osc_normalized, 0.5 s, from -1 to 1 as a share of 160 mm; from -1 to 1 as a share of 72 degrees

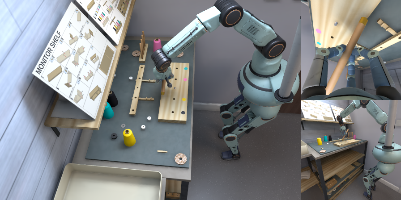R 529 110 995, 2 -37 -93, 100 -6 5, 11, tips 0 -21 146, 5 7 142, -7 7 142. Base. Camera 463 1076 2053, 9 -61 -79, -100 -6 -8

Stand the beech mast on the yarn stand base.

[-0.206, 0.000, 0.099, -0.291, 0.037, -0.007, 0.84, 0.000, 0.006, -0.017, 0.020, -0.004, 0.008, -0.014, -0.010, 0.007, 0.000, 0.000, 0.000]
